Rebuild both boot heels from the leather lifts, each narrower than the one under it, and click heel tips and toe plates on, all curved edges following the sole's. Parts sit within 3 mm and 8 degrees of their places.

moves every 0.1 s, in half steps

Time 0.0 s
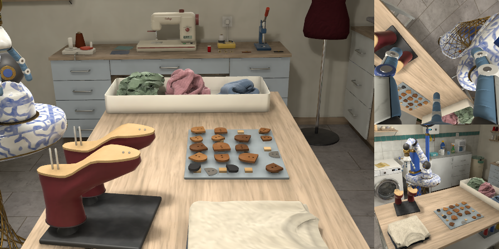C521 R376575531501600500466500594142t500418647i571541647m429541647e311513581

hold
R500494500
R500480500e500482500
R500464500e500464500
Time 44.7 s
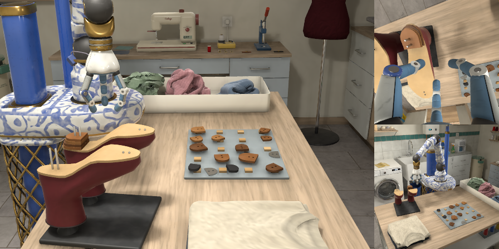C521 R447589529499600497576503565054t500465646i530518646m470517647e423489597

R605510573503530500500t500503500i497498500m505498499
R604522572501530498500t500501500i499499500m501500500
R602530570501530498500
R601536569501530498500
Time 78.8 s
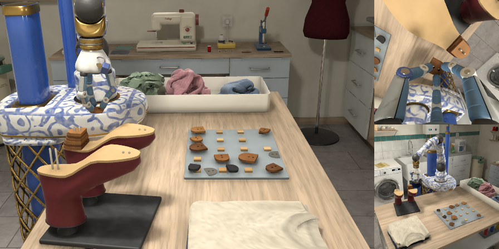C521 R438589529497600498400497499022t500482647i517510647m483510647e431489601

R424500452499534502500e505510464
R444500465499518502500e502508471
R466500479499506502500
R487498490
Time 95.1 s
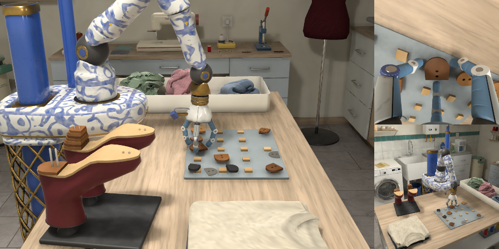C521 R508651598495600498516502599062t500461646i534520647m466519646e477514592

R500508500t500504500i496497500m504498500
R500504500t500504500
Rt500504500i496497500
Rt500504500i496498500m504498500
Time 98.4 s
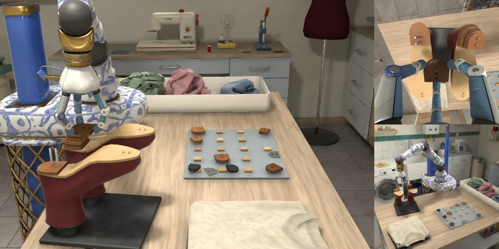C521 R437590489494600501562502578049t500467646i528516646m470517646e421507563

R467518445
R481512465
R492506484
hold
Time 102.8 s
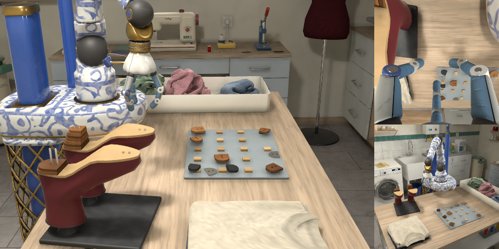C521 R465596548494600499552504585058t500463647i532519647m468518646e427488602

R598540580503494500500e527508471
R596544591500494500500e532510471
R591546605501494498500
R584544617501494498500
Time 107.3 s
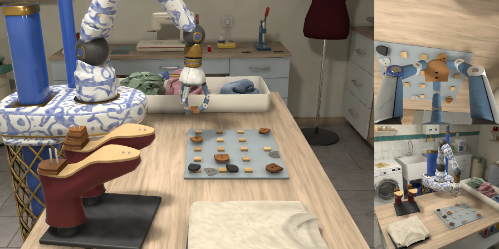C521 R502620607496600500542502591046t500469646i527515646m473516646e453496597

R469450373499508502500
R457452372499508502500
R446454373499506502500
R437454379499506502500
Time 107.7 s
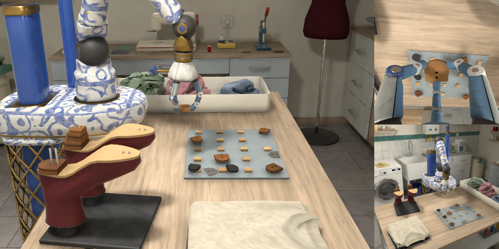C521 R495610582495600500547502588046t500469646i527515646m473516646e439491596

R427454389499506502500
R418454397499506502500
R414454409499506502500
R412456418499506502500
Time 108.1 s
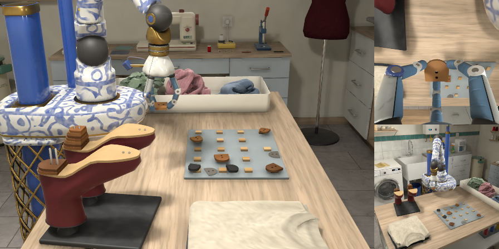C521 R478600559495600500551502586046t500469646i527515646m473516646e429489600

R419460418498506503500
R428464413498506503500
R438470400499506502500
R443478391499506502500
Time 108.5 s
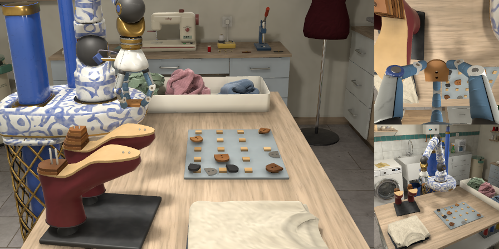C521 R459591537495600500555503583046t500469646i527515646m473516646e425489597

R445488385499508502500
R445496385499506502500e482528421
R445502385497506500500e481534420
R445502385497506500500e484540422
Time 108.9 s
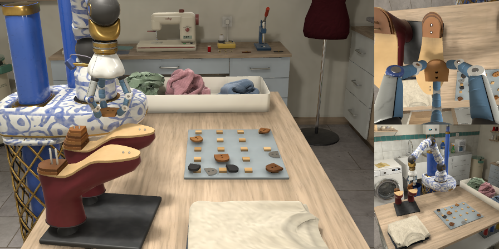C521 R446589512494600501559503581046t500469646i527515646m473516646e422495581

R445504385496506502500e485548421
R446508386496506502500
R452514398497506500500
R460520414
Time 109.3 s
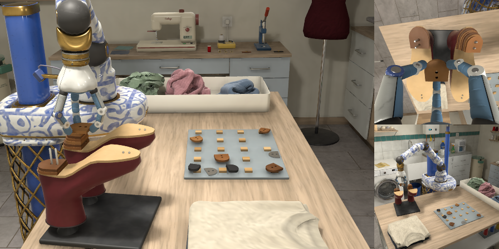C521 R434590488494600500563503578046t500469646i527515646m473516646e419507563

R471518440
R484512465
R495504484
R499502494
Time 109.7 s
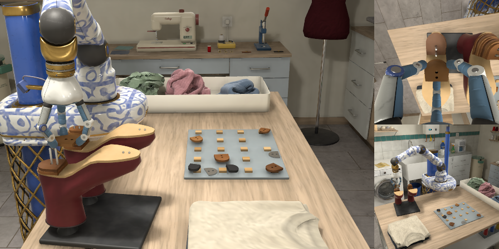C521 R430593479494600500563504578046t500469646i527515646m473516646e418514556

hold
hold
R488500503
R474502505
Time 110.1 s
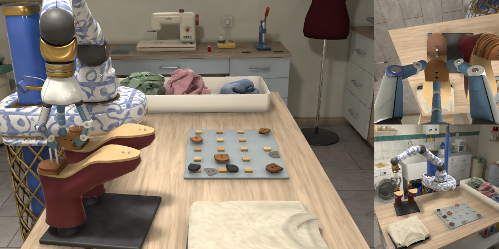C521 R429593478494600499563505578046t500469646i527515646m473516646e417513557

R457506507
R450510510498500499500
R465512506
R485514503
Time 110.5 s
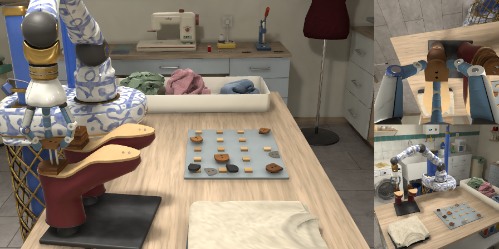C521 R420595480494600498563505578046t500469646i527515646m473516646e413511559

R497516500
R500518500
R500528500
R500540500
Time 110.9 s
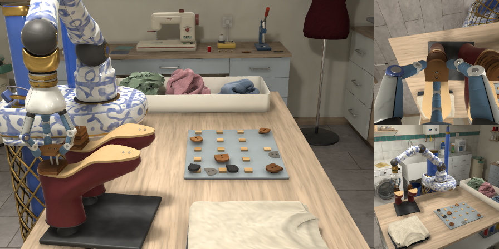C521 R419600480494600499563505578046t500469646i527515646m473516646e413513558

R500538500
R500526500t500509498i488493496m512494496
R500512500t500503499i496498499m504498499
R500506500t500499500i501500500m499500500
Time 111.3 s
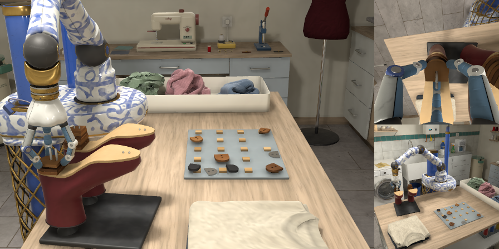C521 R419606480494600499563505578047t500469646i527515646m472516646e413514556

Rt500499500i501501500m499501500
Rt500498500i501501500m499501500
Rt500498500i502501500m498501500
Rt500497500i503501500m497501500
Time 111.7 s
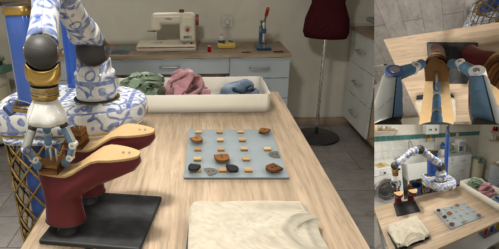C521 R419607480494600499563505578051t500467646i529517646m470517646e413515556

Ri502501500m498501500
R502498501t500498500i502501500
R502484501t500498500
R502466501i501501500m499500500
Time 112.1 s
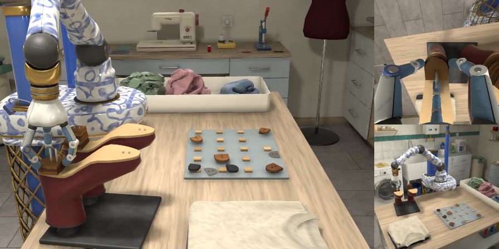C521 R419605480494600499563505578056t500464646i532518646m469518646e413514556

R504438505
R513418513500504500500
R544434538500518500500
R576466565500534500500
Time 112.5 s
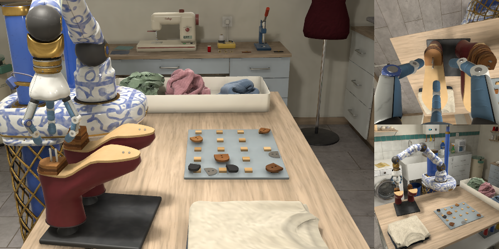C521 R424591484494600498568505574058t500463646i532518646m468518646e415507563

R591486579498546499500
R592496583498552499500t500502500i499499500m501500500
R590500584500554500500t500503499i496498499m504498499
R591500582500554497500t500501500i499499500m501500500
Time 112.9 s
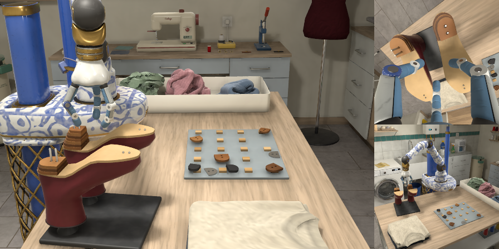C521 R444589502494600498590506543056t500464646i531518646m469518646e424498575

R594500582500556497500t500503499i495497499m505498499
R593500583500556497500t500500501i501501501m499501501
R591500582498554499500
R591502582500554500500m498501501
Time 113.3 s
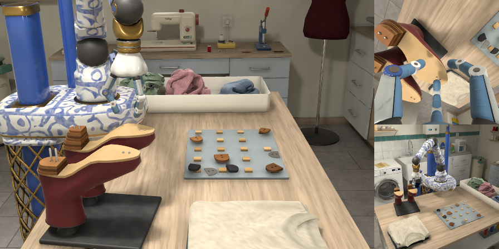C521 R465589520496600498600504502053t500465647i530517647m470518646e431494586

R592512580501554498500t500499500
R589524578500556497500e523498513
R585536577500556497500
R581548575500554497500
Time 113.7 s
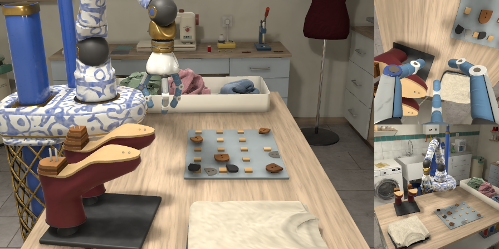C521 R485594538497600499592503461055t500464647i531518647m469518647e437493590

R581558572500554497500
R579564568500554497500
R575568567500554497500
R573572566500556497500
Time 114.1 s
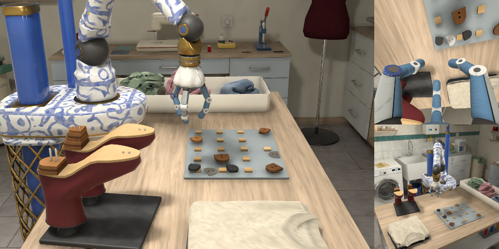C521 R500606551497600500572502431055t500464647i531518647m469518647e449497589

R571574565497556498500
R570576563497554498500
R568580559500554497500
R564582554500554497500
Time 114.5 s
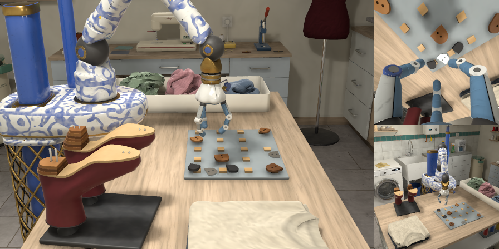C521 R516623566498600499537500407055t500464647i531518647m469518647e466506591

R553580546498542496500
R539574535498528496500
R523556520500516497500
R510536507
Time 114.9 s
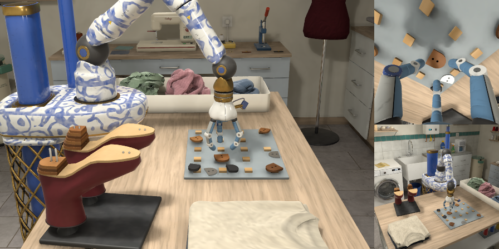C521 R527641575499600500509500400055t500464647i531518647m469518647e479516594

R502518501
hold
R501500498
R501498498
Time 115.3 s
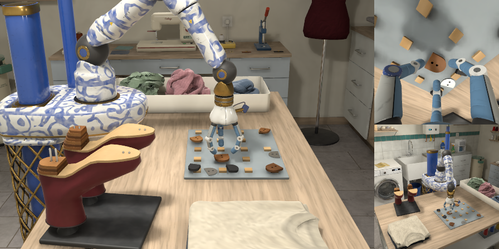C521 R528644576500600500509500400055t500464647i531518647m469518647e480518593

hold
hold
R498508499
R497516498
R497526498499500502500
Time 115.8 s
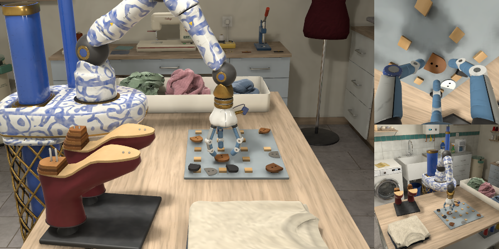C521 R527646575500600500509500400055t500464647i531518647m469518647e481518593

R496534499
R498528499
R498518499t500503500i497498500m503498500
Rt500505500i495497500m505497500
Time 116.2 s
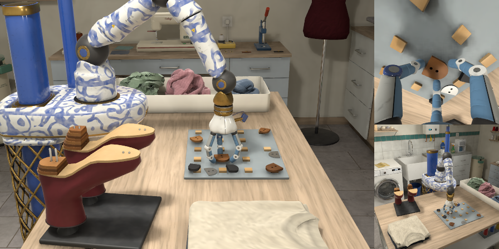C521 R527651575499600499509499400052t500466647i529517647m471517647e484522592

R500504500t500505500
Rt500505500i495497500m505497500
Rt500502500i496498499m503498499
Rt500507497i490494496m509495496
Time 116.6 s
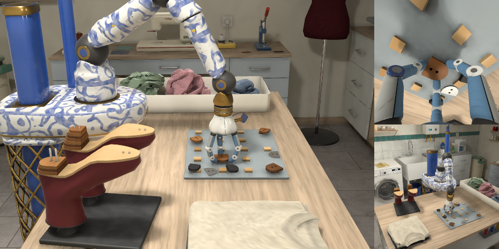C521 R527652575499600499509499400045t500469647i526515647m474515647e484523592

Rt500512495i485491493m515491493
R500496500t500513495i483490492m516491493
R500482500
R498464499i484491493
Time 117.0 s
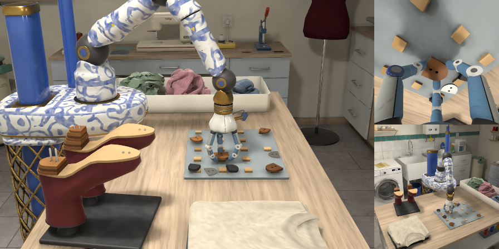C521 R527649575499600499509499400042t500470646i525515646m475515646e483522592

R487434490500508500500e463456499
R471410478500518500500
R455402463500528500500
R442404454500538503500
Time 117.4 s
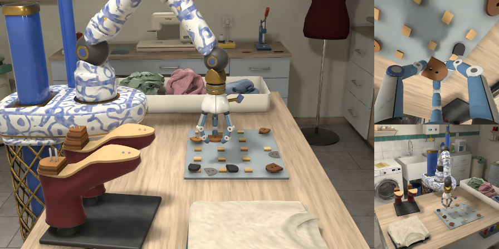C521 R519630569500600499492499400042t500470646i525515646m475514646e472509593

R434410445500542503500
R429416441502544501500
R425420437502544501500
R423424436500544503500
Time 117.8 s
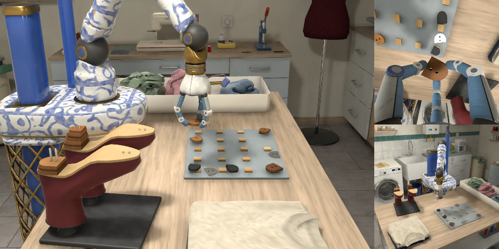C521 R503612556500600500460500408042t500470646i525515646m475514646e456498595

R420426437500544503500
R420430434499544502500
R417434431499544502500
R415440430500544503500i485490494
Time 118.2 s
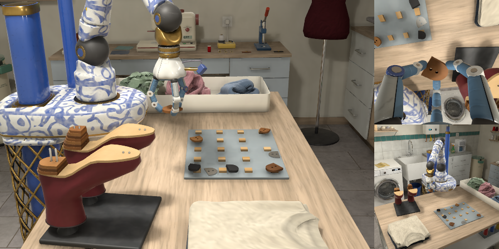C521 R485596542500600500432500427042t500470646i525515646m475514646e444493597

R411450425500544503500
R407460424500544503500
R405476423499544502500
R405492423499542502500
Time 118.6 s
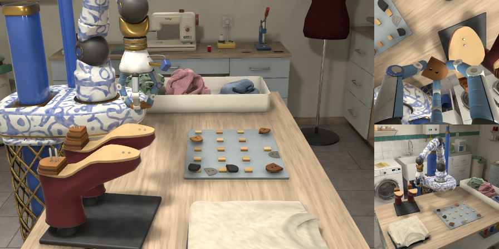C521 R467589527500600500414500450042t500470646i525514646m475515646e439492595

R404498422500542503500
R404500422499544502500
R402500420499544502500
R404500422499542502500e489526442
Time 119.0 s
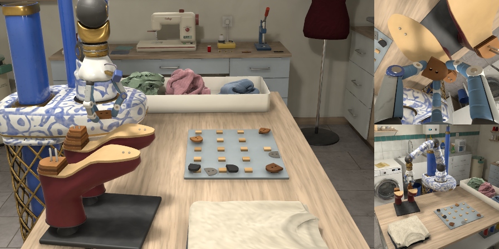C521 R442589507499600501401499485042t500470646i525514646m475515646e439496584

R404504422498542503500
R405508423496542502500
R417514431497532500500
R430518444499522502500
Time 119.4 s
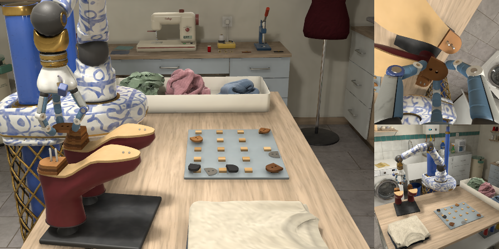C521 R422591492498600501401498512042t500470646i525514646m475515646e436504569

R452516461499512502500
R473510477
R488504489497500500500
R497502498
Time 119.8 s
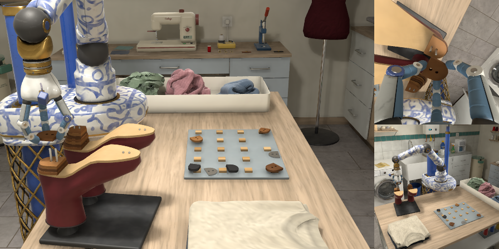C521 R417593487498600501401498516042t500470646i525514646m475515646e433508563

hold
Rm515490494
R501500498
R507502488498500499500
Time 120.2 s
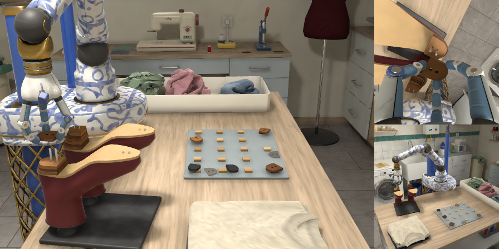C521 R417593487498600500401498516042t500470646i525514646m475514646e434508563

R512506474500500497500
R514512468500502497500
R512518471
R507516485498500499500
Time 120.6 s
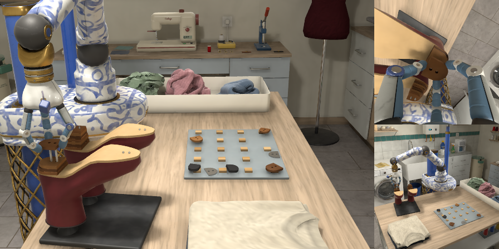C521 R420596481499600500401499517042t500470646i525514646m475514646e434513558

R502514494
R500522500
R500528500
R500528500
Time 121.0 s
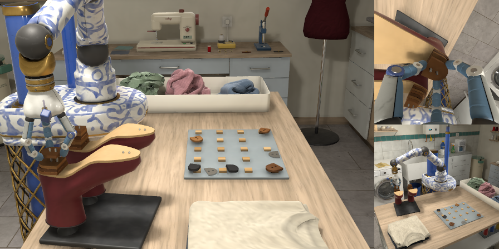C521 R420602480500600500401500517042t500470646i525514646m475514646e434515557

R500526500t500510497i488493496m511493496
R500516500t500503499i496498499m504498499
R500506500t500499500i501500500m499500500
Rt500499500i501500500m499500500
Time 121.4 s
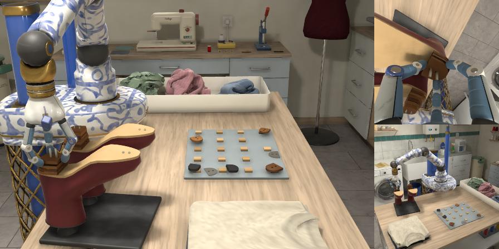C521 R420604480500600499401500517044t500469646i526515646m474515646e434516556

Rt500498500i502501500m499501500
Rt500498500i502501500m498501500
Rt500497500i503502500m498501500
R500498500t500499500
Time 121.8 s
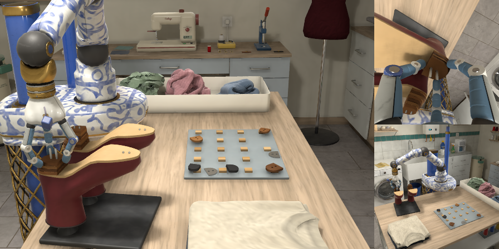C521 R420605480500600499401500517050t500466646i529516646m472516647e434516556

R500484500
R502464501i502501500m498501500
R514440508t500499500
R532426517500498500500m498501500
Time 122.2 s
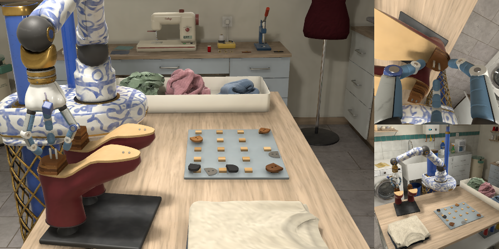C521 R421597481500600499401500517053t500466646i530518646m470517647e435513559

R565444534500494500500m499501500
R594474549503490500500
R609492555503486500500
R610498557500484500500t500501500i498499500m501499500
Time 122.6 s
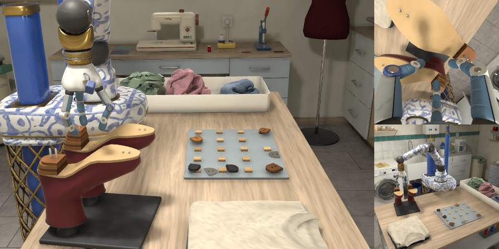C521 R443589492500600499400500508055t500465646i531518646m469518647e441506569

R609498558500484500500t500503500i495497499m505497499
R609498558502484501500t500501500i499499500m501499500e524484538
R609500555502486501500t500504500i495497499m506497499
R609500555501486498500t500499500i501501500m499501500
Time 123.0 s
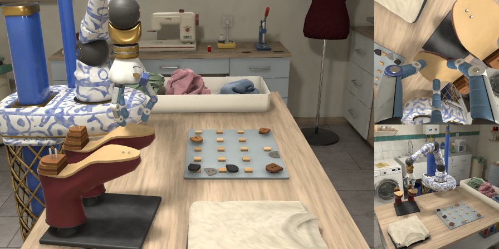C521 R467589504500600499400500496047t500468646i527515646m473515646e447502579

R609500558501484498500t500499500
R609500558501484498500
R609508555500484500500
R607518554500484500500
